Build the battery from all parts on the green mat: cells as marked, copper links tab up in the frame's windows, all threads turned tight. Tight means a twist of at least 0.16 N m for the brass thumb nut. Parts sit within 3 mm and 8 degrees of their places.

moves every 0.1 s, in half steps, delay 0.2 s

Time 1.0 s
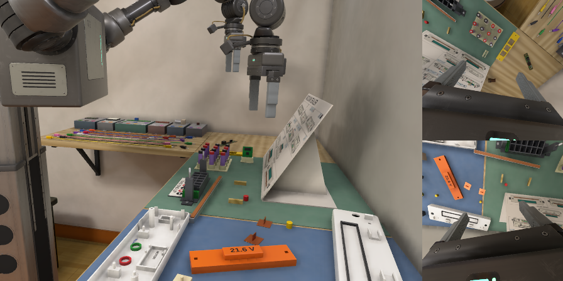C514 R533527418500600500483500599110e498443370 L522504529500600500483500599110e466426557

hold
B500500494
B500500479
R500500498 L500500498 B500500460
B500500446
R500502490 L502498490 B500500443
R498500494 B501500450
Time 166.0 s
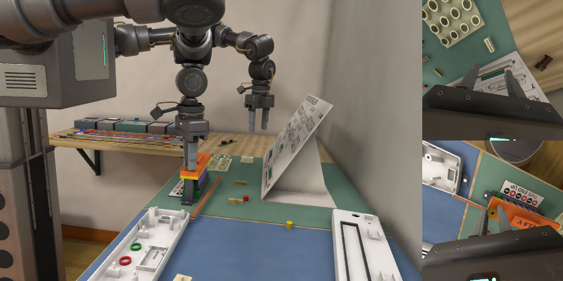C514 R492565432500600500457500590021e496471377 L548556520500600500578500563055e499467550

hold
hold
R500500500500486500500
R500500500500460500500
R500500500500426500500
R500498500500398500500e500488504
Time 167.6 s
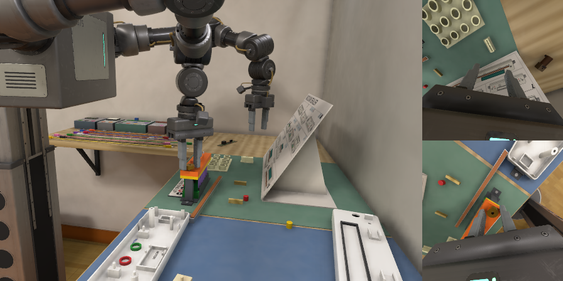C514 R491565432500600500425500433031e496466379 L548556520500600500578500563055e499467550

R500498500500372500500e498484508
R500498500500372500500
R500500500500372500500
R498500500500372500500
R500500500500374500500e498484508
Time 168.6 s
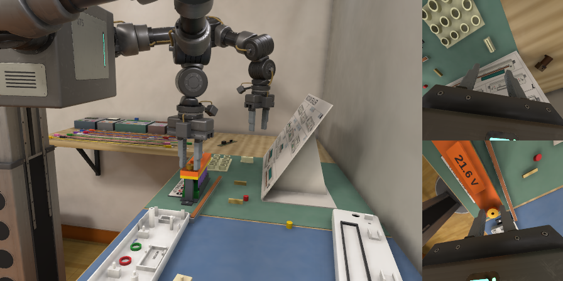C514 R491565432500600500597500476031e495460383 L548556520500600500578500563055e499467550

R500500500500374500500
R500500502500372500500
R500500500500372500500e498488506
R500500500500372500500
R500500500500382502500
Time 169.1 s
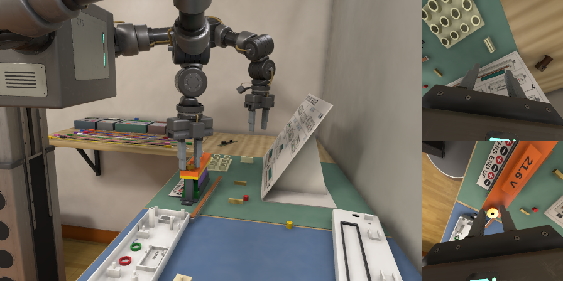C514 R491565432500600500570500572031e494457384 L548556520500600500578500563055e499467550

R500500500500398500500e496486510
R500500500500426500500
R500500498500456500500
R500498500500478500483
hold
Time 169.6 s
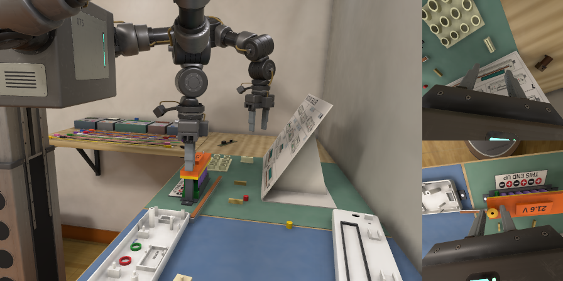C514 R491565432500600500500500600031e494454386 L548556520500600500578500563055e499467550

hold
hold
hold
hold
R498500500500516500500
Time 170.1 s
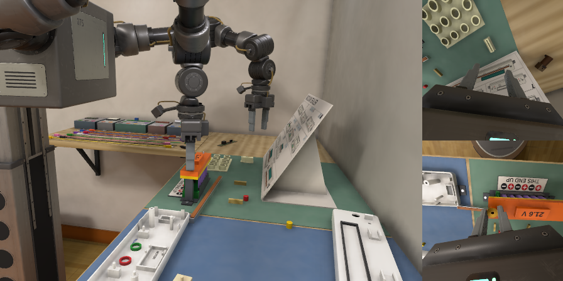C514 R492565432500600500490500599022e494454386 L548556520500600500578500563055e499467550

R498500500500542500490
R498500500500574500500
R498500500500604500500
R498500500500620500500
R498500500500626500500e504514492
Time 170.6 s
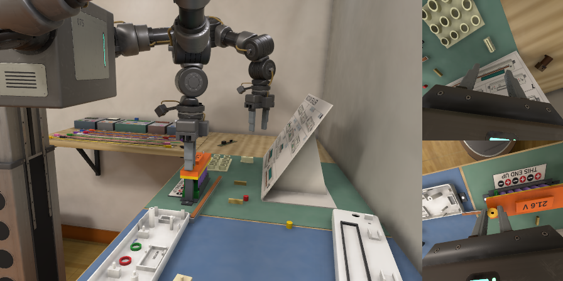C514 R492565432500600500531500595022e494455385 L548556520500600500578500563055e499467550

R498500500500630500500
R498500500500630500500e502510494
R500500500500628500500
R500500502500628500500
R500500502500628500500e504512490
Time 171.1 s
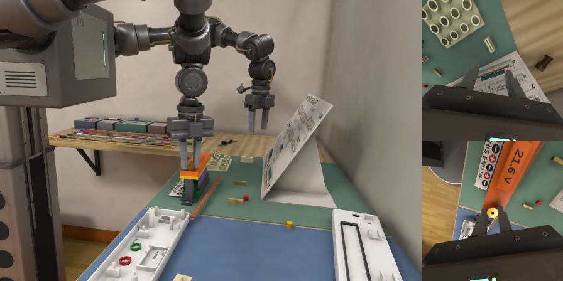C514 R491565431500600500595500531022e495458383 L548556520500600500578500563055e499467550

R500500502502628500500
R500500502500628500500e502510494
R500500500500630500500
R500500500502630500500
R500500500500630500500e502512492
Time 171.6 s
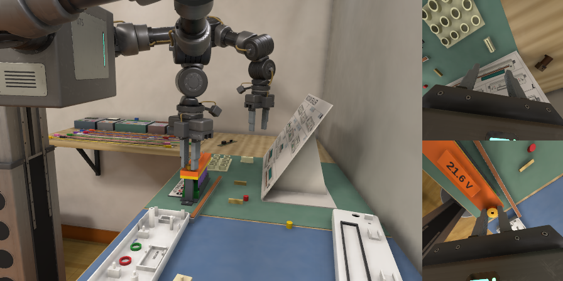C514 R491565432500600500568500427022e495462381 L548556520500600500578500563055e499467550

R500500500500630500500
R500500500500628498500
R500500500500630498500e502512494
R500500500500630498500
R500500500500628498500
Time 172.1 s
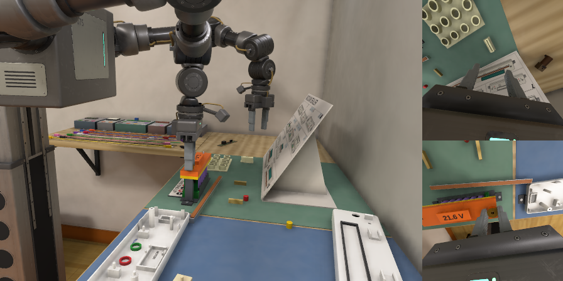C514 R491565432500600500471500404022e496465379 L548556520500600500578500563055e499467550

R500500500500628498500e502512494
R500500500500630500500
R500500500500630500500e500508498
R500500500500630500500
R500500500500630500500
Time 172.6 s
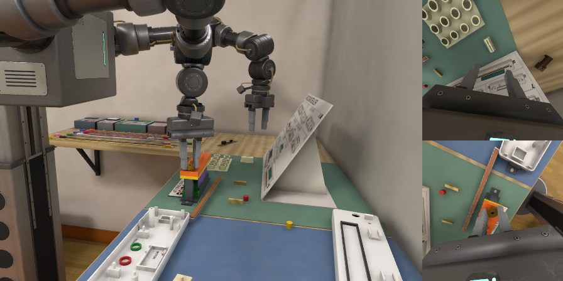C514 R491565432500600500406500467022e496467378 L548556520500600500578500563055e499466550

R500500500500628500500
R500500500500628500500e500510500
R500500500500618500500
R498500500500600500500
R498500500500572500500
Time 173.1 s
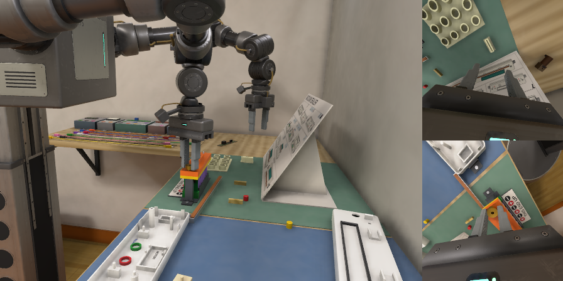C514 R492565432500600500430500571022e496471377 L548556520500600500578500563055e499467550

R498500500500538500500
hold
hold
hold
R498500500500500500510
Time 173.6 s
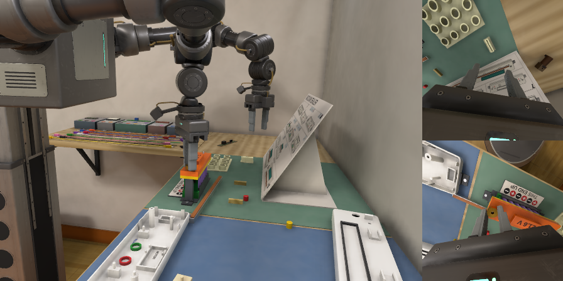C514 R492565432500600500457500590022e496472376 L548556520500600500578500563055e499467550

R498500500500500500509
hold
hold
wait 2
R500500500500484500500
R500500500500458500500
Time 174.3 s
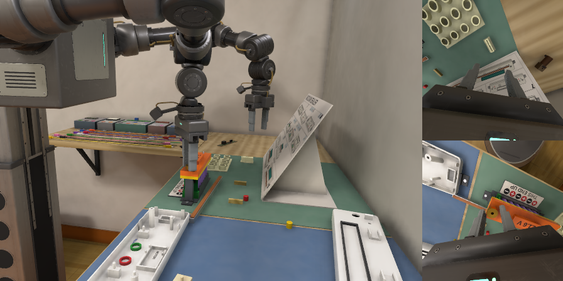C514 R491565432500600500457500590031e496472376 L548556520500600500578500563055e499467550

R500500500500426500500e500488504
R500500500500398500500
R500500500500382500500
R500500500500374500500
R500498500500372500500e498484508
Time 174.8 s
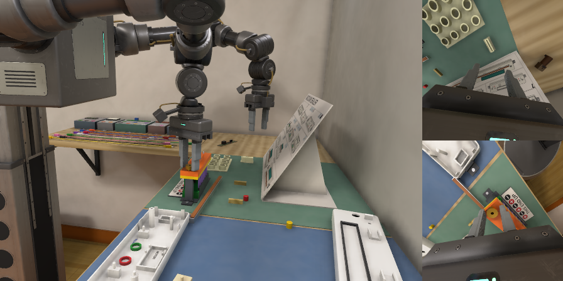C514 R491566432500600500413500549031e496470377 L548556520500600500578500563055e499466550

R500498500500372498500
R500500500500372498500
R500500500500374500500
R500500500500372500500e498484510
R500500500500372500500
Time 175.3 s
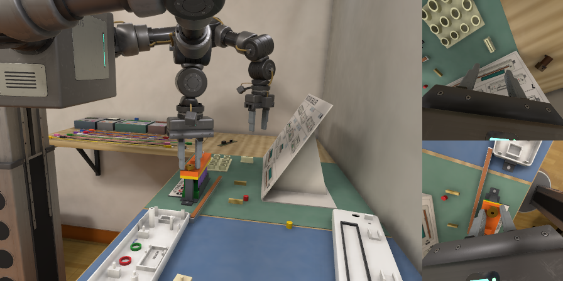C514 R491566432500600500409500459031e496468378 L548556520500600500578500563055e499467550

R500500500500372500500
R500500498500374500500
R500498500500372500500e498482508
R500498500500374500500
R498500500500374500500
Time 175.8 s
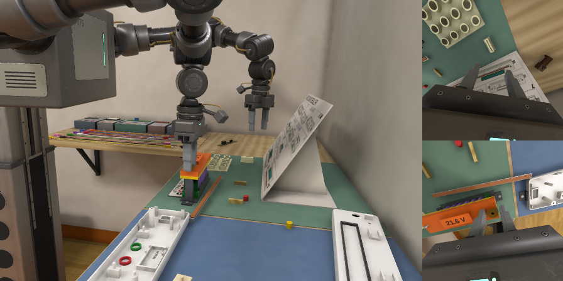C514 R492566432500600500499500400031e495464380 L548556520500600500578500563055e499467550

R498500500500372500500
R500500500500372500500e498484508
R500500500500372500500
R500500500500374500500
R500500498500374500500
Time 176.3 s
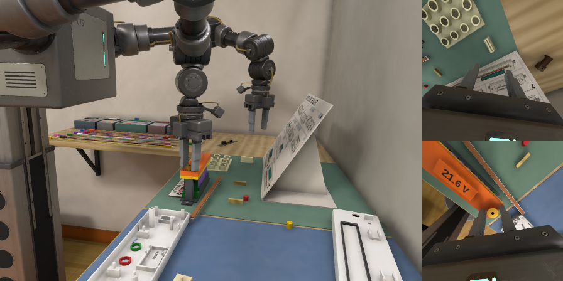C514 R491566432500600500580500440031e495462381 L548556520500600500578500563055e499467550

R500498500500372500500e498486506
R500498500500372500500
R500500500500372500500
R500500500500374500500e496484510
R500500500500372500500
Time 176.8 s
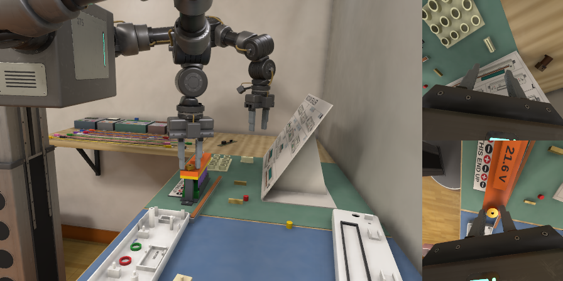C514 R491565432500600500593500538031e495458383 L548556520500600500578500563055e499467550

R500500500500372500500
R500500500500384500500
R500500500500400500500
R500500500500428500500e498488508
R500500500500454500500
